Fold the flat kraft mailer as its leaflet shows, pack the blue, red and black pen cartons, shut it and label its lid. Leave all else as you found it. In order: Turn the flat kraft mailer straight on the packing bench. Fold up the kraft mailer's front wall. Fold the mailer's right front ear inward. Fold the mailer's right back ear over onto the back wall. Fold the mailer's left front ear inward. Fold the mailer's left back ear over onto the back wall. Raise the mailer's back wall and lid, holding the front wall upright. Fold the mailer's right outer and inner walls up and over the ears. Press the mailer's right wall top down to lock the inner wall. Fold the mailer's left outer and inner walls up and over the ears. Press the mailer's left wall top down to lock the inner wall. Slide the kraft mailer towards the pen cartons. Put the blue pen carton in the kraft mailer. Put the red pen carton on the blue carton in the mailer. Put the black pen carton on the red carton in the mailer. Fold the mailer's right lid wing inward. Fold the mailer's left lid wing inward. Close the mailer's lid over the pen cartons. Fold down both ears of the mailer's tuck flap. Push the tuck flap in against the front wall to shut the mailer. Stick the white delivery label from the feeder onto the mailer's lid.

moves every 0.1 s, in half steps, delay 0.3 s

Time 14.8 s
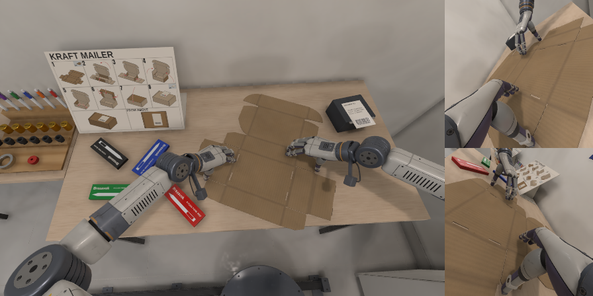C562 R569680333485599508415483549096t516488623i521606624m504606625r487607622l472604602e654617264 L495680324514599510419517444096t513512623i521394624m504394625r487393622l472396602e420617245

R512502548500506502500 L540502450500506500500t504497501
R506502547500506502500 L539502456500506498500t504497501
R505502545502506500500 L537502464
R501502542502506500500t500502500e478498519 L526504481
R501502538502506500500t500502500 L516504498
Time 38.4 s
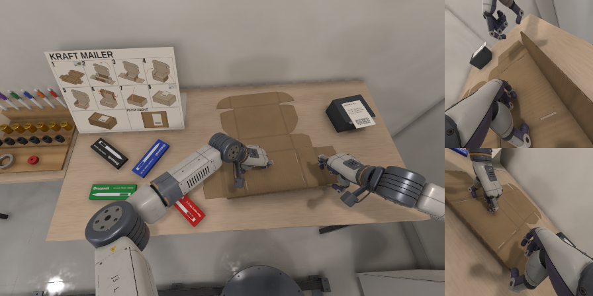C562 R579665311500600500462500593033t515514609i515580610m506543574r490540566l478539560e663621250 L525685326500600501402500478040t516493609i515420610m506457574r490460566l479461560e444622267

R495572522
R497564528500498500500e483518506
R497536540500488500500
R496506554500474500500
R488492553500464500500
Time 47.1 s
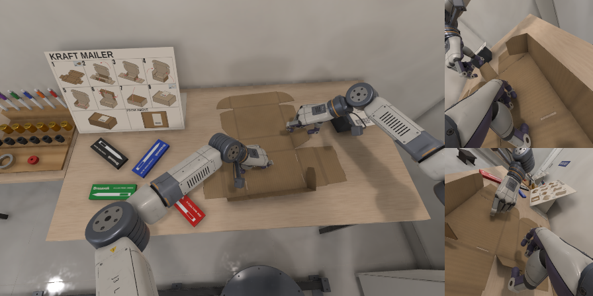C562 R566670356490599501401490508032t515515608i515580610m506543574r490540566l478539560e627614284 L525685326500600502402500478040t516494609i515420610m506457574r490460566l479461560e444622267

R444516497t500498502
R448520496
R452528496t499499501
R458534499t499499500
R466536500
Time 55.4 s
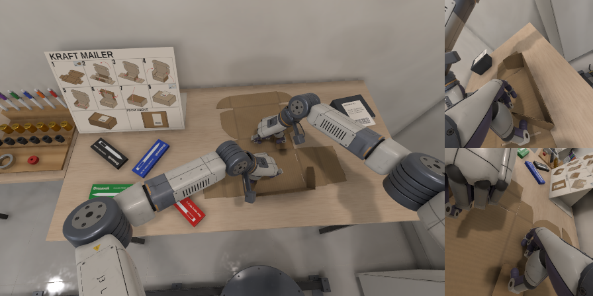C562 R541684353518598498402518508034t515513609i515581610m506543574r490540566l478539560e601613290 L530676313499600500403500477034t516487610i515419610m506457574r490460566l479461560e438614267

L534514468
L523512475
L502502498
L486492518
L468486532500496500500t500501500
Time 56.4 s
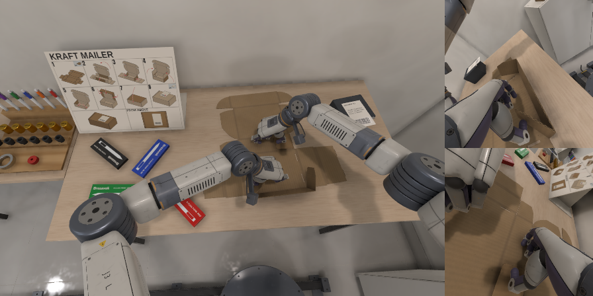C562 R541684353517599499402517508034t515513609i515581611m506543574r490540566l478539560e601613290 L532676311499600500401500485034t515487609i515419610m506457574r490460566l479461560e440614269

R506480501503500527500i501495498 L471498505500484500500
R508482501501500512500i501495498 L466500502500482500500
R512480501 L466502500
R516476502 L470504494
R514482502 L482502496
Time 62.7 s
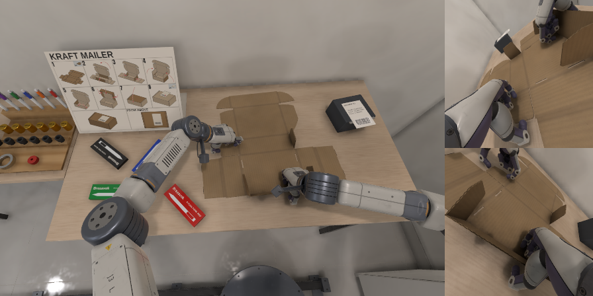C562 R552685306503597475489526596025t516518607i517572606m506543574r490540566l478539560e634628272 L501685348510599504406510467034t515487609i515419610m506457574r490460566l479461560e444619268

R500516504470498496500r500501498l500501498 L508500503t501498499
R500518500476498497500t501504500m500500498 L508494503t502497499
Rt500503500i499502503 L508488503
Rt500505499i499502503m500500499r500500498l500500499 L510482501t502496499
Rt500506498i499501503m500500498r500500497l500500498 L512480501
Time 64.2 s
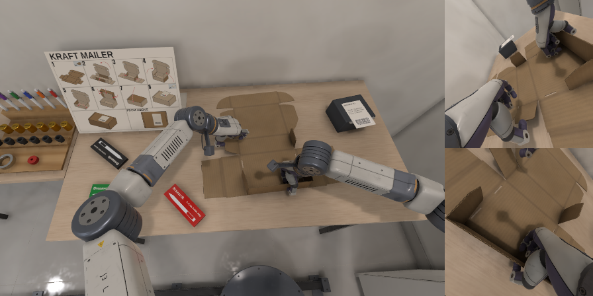C562 R552683308505587451490550586012t517526607i518562604m506544567r490542560l478541554e628626277 L506673348510599504406510467033t516486608i515419610m506457574r490460566l479461560e442613271

Rm500500502 L558510507t503500502e532500520
L558518507t502501502e534502518
Rt501500500i499506503r500500501l500499501 L555510511t501502502
Rm500500501 L553516508t500502501
L549524508t499501501
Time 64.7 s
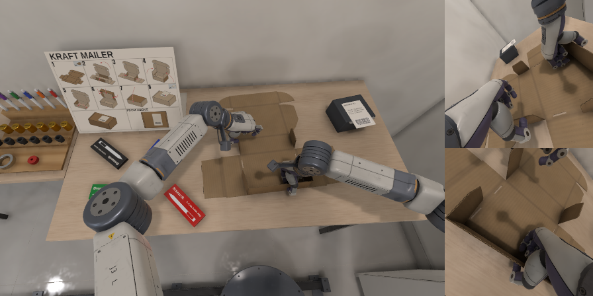C562 R552683309505587451490550586012t517525606i518562604m506544571r491541563l479540557e628626277 L518670349509599503406510468031t518484608i515419610m506457574r490460566l479461560e448612275

L545530509t498501500
Rm500500501 L537534509
L529536508t498500500
L522534505
L514532504t499500499
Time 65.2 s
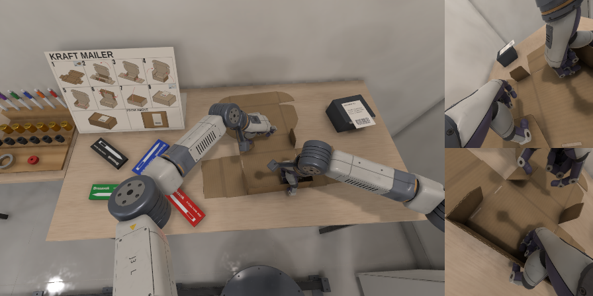C562 R552683309505587450489550586013t517525607i518561604m506544572r491541564l479539558e628626277 L529673351510599503406510468034t519486610i515419610m506457574r490460566l479461560e457614278

L507522505
L503512504
Lt499500500
hold
hold
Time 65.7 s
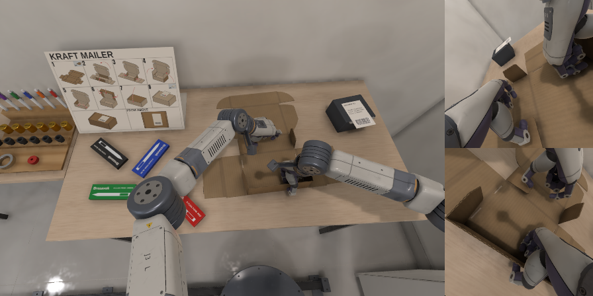C562 R552683309505587450489550586013t517525607i518561604m506543573r491541564l479539558e628626277 L535681352510599504406511467034t516487609i515419610m506457574r490460566l479461560e464618279

hold
hold
L498504504
L497506506
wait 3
L488492503500504500500t501494497i501505497
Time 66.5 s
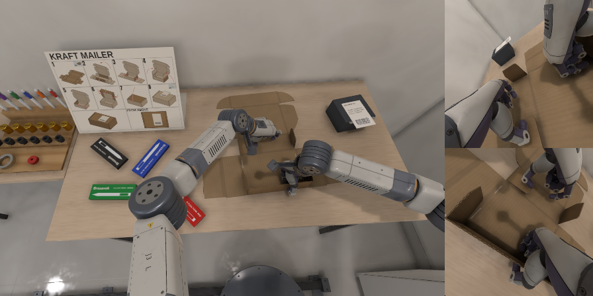C562 R552683309505587450489550586013t517525607i518562604m506543573r491541564l479539558e628626277 L535681352510599504406511467034t515487609i515419610m506457574r490460566l479461560e464618279

L478480501500508502500
L466468502498512504500t501495498i501505498
L460466501494514503500t501495500i501505500
L449470504491516505500i500505500e487470508
L447478504491516505500t500497500i500505500
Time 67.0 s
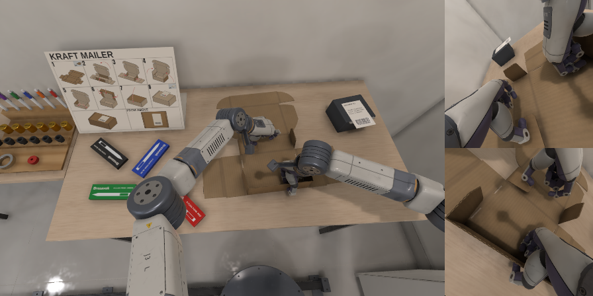C562 R552683309505587450489550586013t517525607i518561604m506543573r491541564l479539558e628626277 L533680352510599504405510470028t516483607i516423608m506457574r490460566l479461560e463617279

L447486504493514507500i500505500
L451496502493512507500t500499500i501505500
L459502503493510507500t500499500i500505500
L468506502493510507500t501496500i501505500
L476508501i501505500
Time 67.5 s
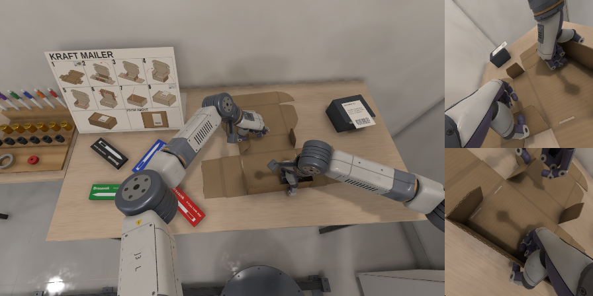C562 R552683309505587450489550586013t517525607i518561604m506543573r491541564l479539558e628626277 L522673352506600498402505481019t517477607i517430608m506457574r490460566l479461560e460611281

L482508502t501496500i501505500
L486506502t500496500i500505500
L488506503498500500500t500496500i500505500
L490504501t500501500i501505500
L492504501i501505500
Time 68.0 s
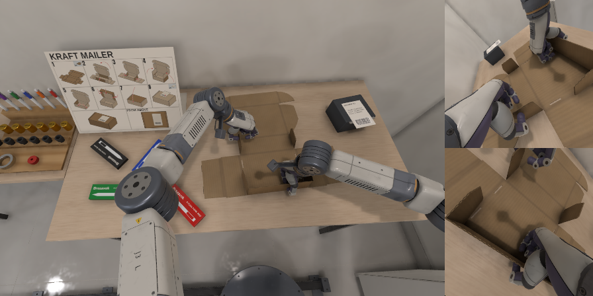C562 R552683309505587450489550586013t517525607i518561604m506543573r491541564l479539558e628626277 L514673351501600494401500487011t517473607i518438608m506457574r490460566l479461560e460610281

L494502503i501505500
Li500505500
Lt500497499i500502499
Lt501489496i501507495m500500498r500500498l500500498
Lt500495500i500502500m500500501r500500501l501500500
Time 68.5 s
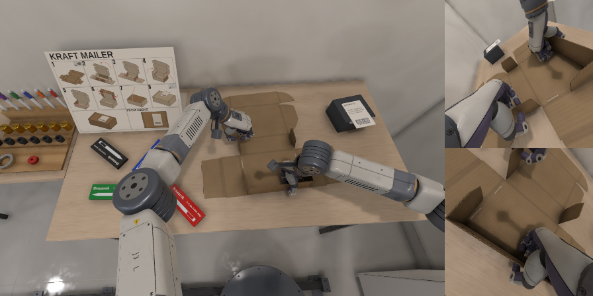C562 R552683309505587450489550586013t517525607i518562604m506543573r491541564l479539558e628626277 L512674351501600493401500487007t517473607i519445608m506457574r490460566l479461560e459610281

Lt500496501i500501501m500500501r500500501
Lt500500501i500500501r500500501l500500501
Lt501490496i502509495m500500498r500499498l500500499
L498502502t502483490i504515489m500500497r500500497l500500497
L498500498502500500500t502480488i504517486m500500497r500500497
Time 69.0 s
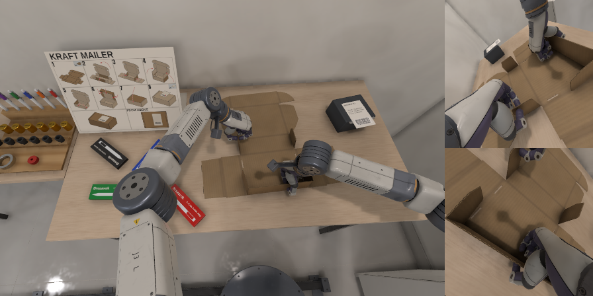C562 R552683309505587450489550586013t517525607i518561604m506543573r491541564l479539558e628626277 L512673351501600493401500487000t518466606i519449608m506457574r490460566l479461559e460610281

L499496492504500500500t502482488m500500497r500500497l501499497
L500492484508500503500t502481488i504518485m500500497r500500497
L501490472510500503500m500500497r500500497l501499498
L503488462512500501500m500500497r500500497l500500498e439496473
L505492456514500502500e437494468
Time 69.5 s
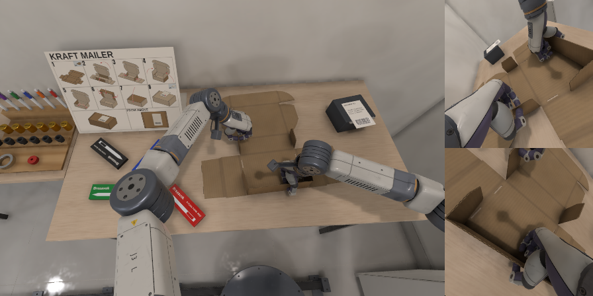C562 R552683309505587450489550586013t517525607i518561604m506543573r491541564l479539558e628626277 L512673351501600495401500488000t518464606i520450607m506457571r490460563l479461557e457610280

L506498450514500502500m500500497r500499497l500500498e442496467
L508506449514500502500e448500466
L506514448514500502500m500500497l500499498
L506524450514502502500m500499498r499499498
L504532454512502501500
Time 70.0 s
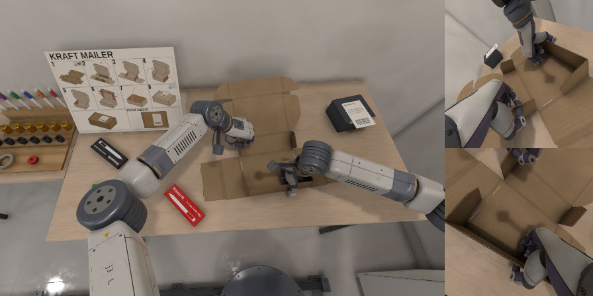C562 R551683308505587450489550586013t517524607i519561604m506543573r491541564l479539558e628626277 L513670342499600506401500487000t518463606i520451607m506457566r490460559l479460554e444609274

L503536462512500501500
L502538470510500501500m500499499r500498499l500499499
L501538478508500501500
L499534488506500503500
L498528496504500502500
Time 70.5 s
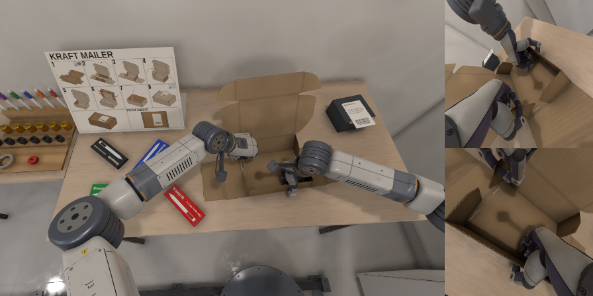C562 R551683308505587450489550586013t517525607i519561604m506543573r491541564l479539558e628626277 L514672331498598519401500488000t518463606i520451607m506456563r490458556l478459552e434610266

L498522504
L495520507
L495518507
hold
hold
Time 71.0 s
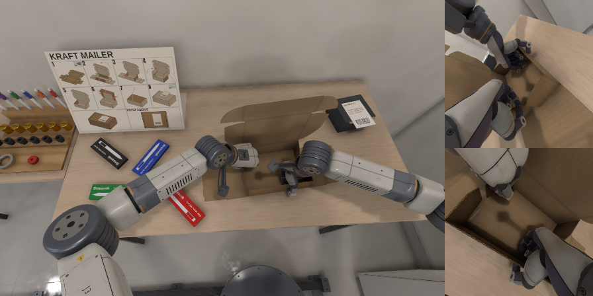C562 R551683308505587450489550586013t517525607i518561604m506543573r491541564l479539558e628626277 L515676327497597525401500488000t518464606i520451607m506455563r490457556l478458551e432612263

R499504506500500500500
hold
Rr499500501
Rt500501499i499503502
hold
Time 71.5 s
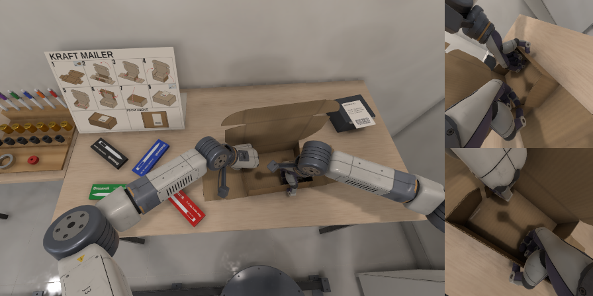C562 R551683308505587451489549586013t517525607i518562604m506543573r491541564l479539558e628626277 L515677327497597525401500488000t518464606i520451607m506455563r490457556l478458551e432613263

R500502504500500500500t500501500
hold
hold
hold
R500502504500500500500
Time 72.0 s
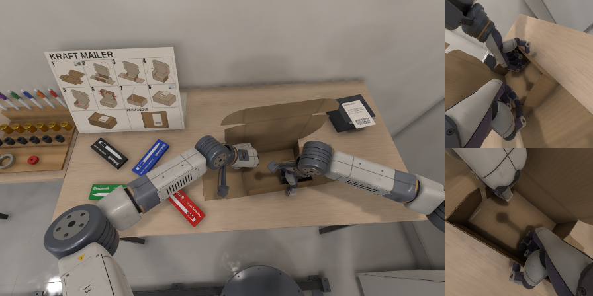C562 R551683309505588452489548587013t517525606i518564606m506544573r490541565l479539558e628626277 L515677327497597525401500488000t518464606i520451607m506455563r490457556l478458551e432613263

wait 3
R500504502498500500500
R502510500494500499500t499498500i499504501l500500501
R504518497488500497500t499493502i499510503m500500501
R505520495488500497500t498491502i498515504r500500501
Rt498490502i497516504
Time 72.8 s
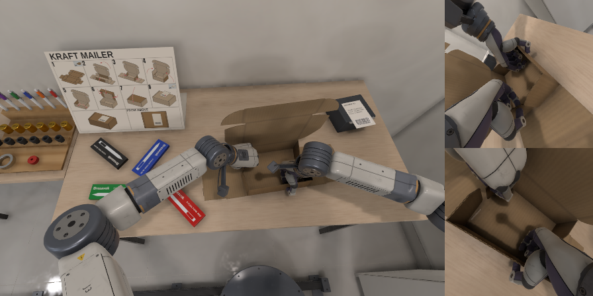C562 R551683309505588452489548587013t517526607i518565607m506544573r490541565l479539558e628626277 L515677327497597525401500488000t518464606i520451607m506455563r490457556l478458551e432613263

Ri497518504 L497516506
Ri497520504
Rt500499500i497522504
Ri496524504 L497516506498500500500
Ri496525503
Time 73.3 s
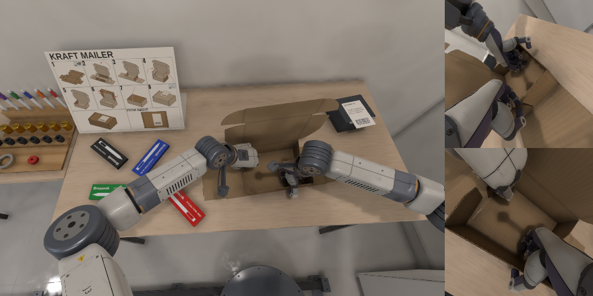C562 R551682308505587450489550586027t515514609i517568607m506543574r490541566l478539559e628626277 L515677327497597525401500488000t518464606i520451607m506455563r490457556l478458551e433613263

Ri496526503
Ri496528502
Ri496529501
Ri496530500
Ri496530500
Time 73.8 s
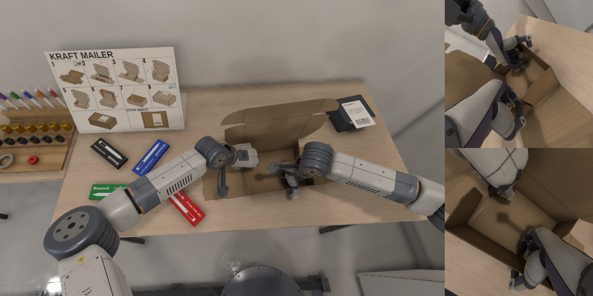C562 R551682307505587451489549586029t515513609i516572610m506543574r490541566l478539559e628626277 L515677327497597525401500488000t518464606i520451607m506455563r490457556l478458551e433613263

Ri496531499
R505524507i496532499
R505498509i496532499
R505462509i496531499
R505424509
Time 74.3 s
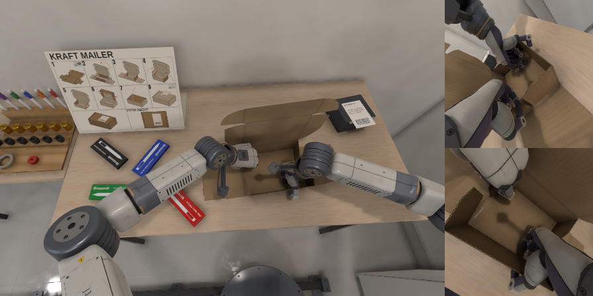C562 R551682307505587451488549586031t515513609i516575610m506543574r490541566l478539559e628626277 L515677327497597525401500488000t518464606i520451607m506455563r490457556l478458551e433613263

R502398504494498499500i500505500
R509406505500488502500i502481502 L496514502
R519436508505476507500i503476501
R527468513509466511500i502480500
R530486516510462513500
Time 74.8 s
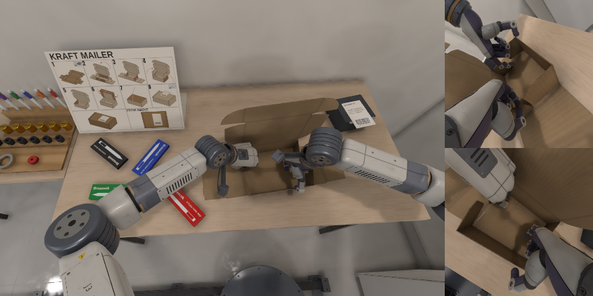C562 R552669308506586449489552585046t515513609i512606609m506544574r490541566l478539559e629621280 L515677328497597525401500488000t518464605i520451606m506455563r490457556l478458551e432613263

R530496516510462515500e549486480
R529500514510464515500
R530500516510464513500i500499500
R531500514510464513500
R530500516512462514500
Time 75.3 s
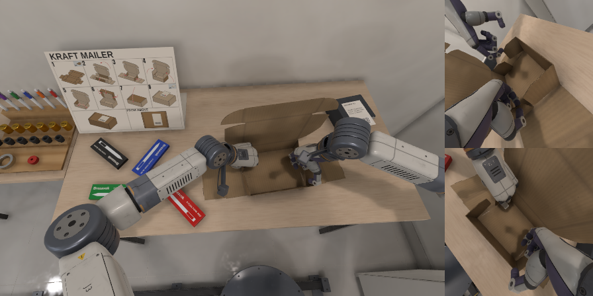C562 R559659311510590459460542581034t515513609i515581610m506544574r490541566l478539559e638616278 L515677328497597525401500488000t518464606i520451606m506455563r490457556l478458551e432613263

R531500514512462516500
R531502514510464513500
R530500516510464513500
R530502516512464514500
R530502516512464516500
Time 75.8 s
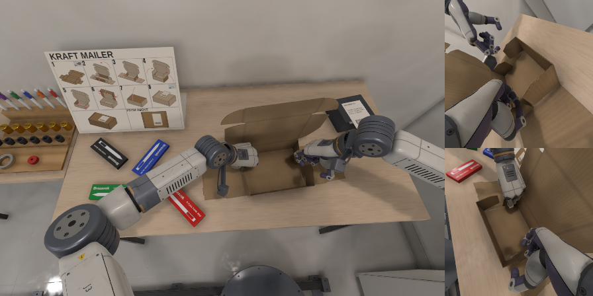C562 R566659314511595471432528567034t515513609i515580610m506544574r490541566l478539559e648614272 L515677328497597525401500488000t518464606i520451606m506455563r490457556l478458551e432613263

R533502514510464513500
R530500516510464513500
R531502514510464513500
R532502516512464514500
R532504516510462513500
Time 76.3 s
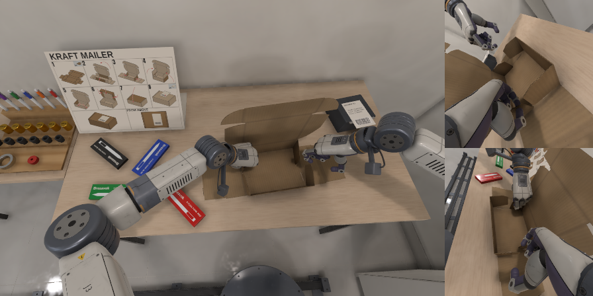C562 R574659318507598483412514545033t515513609i515580610m506544574r490541566l478539559e655613266 L515677328497597525401500488000t518464606i520451606m506455563r490457556l478458551e432613263

R534504516510462513500
R538510517510462513500
R542516519510464513500
R549534524510464513500
R557552527509466511500
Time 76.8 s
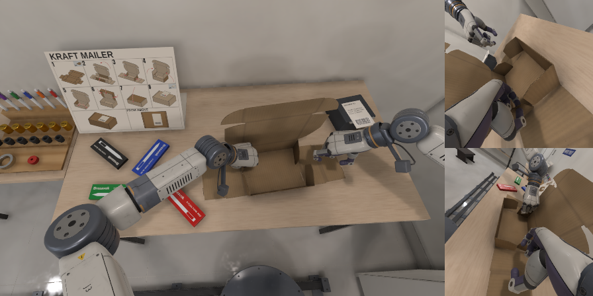C562 R582660322498600494401499516033t515513609i515580610m506544574r490541566l478539559e658613262 L515677328497597525401500488000t518464606i520451606m506455563r490457556l478458551e432613263

R563570530505474509500
R559580529502482504500e478518512
R540582521500490502500e476518513
R516574514
R500558504500498498500
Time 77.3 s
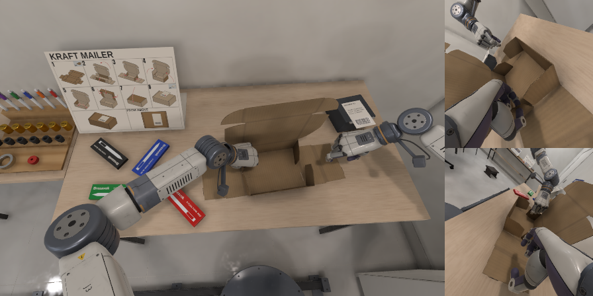C562 R595670328489599499401489489033t515513609i515580610m506544574r490541566l478539559e657617261 L515677328497597525401500488000t518464606i520451606m506455563r490457556l478458551e432613263

R494542501
R494524501
hold
hold
R489504507
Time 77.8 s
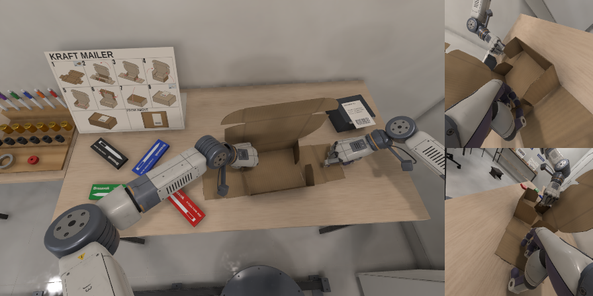C562 R598685329489599499402489486033t515513609i515580610m506544574r490541566l478539559e652622263 L515677328497597525401500488000t518464606i520451606m506455563r490457556l478458551e432613263

R483504510
R479504510t500499501
R483504504 Lt502480488i504518487
R490504501
R492502499
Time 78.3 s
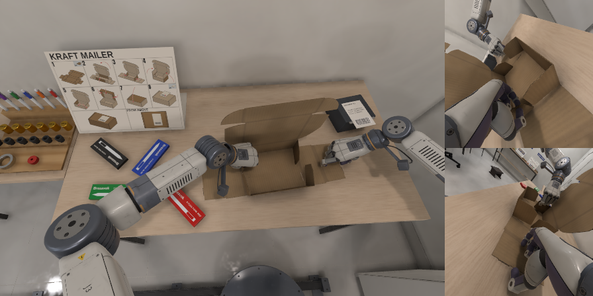C562 R596685331490599499402490486033t515514609i515580610m506544574r490541566l478539559e650622264 L515677328497597525401500488000t518464606i520451606m506455563r490457556l478458551e433613263

R494500501t499501501
R494496501
R494490501t499502500
R496484502t499503500
R496480502t499504499
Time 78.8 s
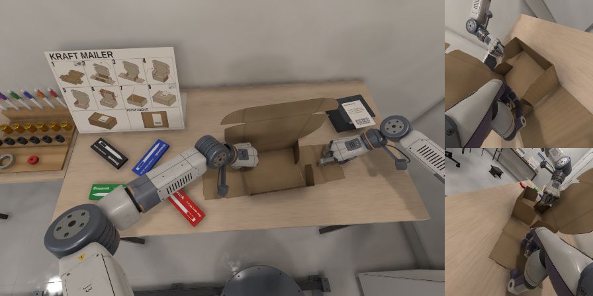C562 R595685331490600499402490486035t516511610i515580610m506544574r490541566l478539559e650622265 L515677328497597525401500488000t518464606i520451607m506455563r490457556l478458551e432613263

R494476501
R492470501t499504498
R488466501t500504498
R486462500
R484460500t500503498
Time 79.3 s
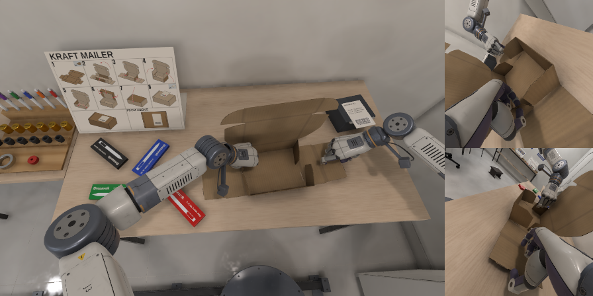C562 R594680330490599499402490486035t515512611i515580610m506544574r490541566l478539559e651621265 L515677328497597525401500488000t518464606i520451607m506455563r490457556l478458551e432613263

R482460500
R480462500
R476462499
R474466499e503486508
R472480497
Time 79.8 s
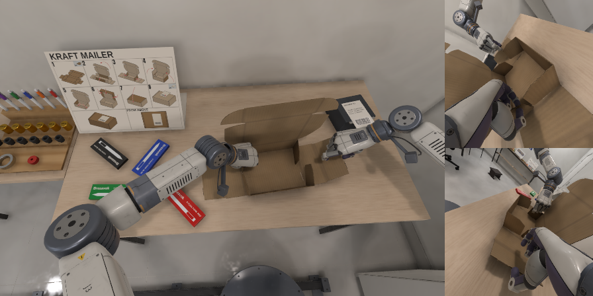C562 R592671330490599499402490486032t515515609i515580610m506544574r490541566l478539559e653618265 L515677328497597525401500488000t518464606i520451607m506455563r490457556l478458551e432613263

R470496496t500500501
R466510498
R462518497t500499501
R464524498
R470524496
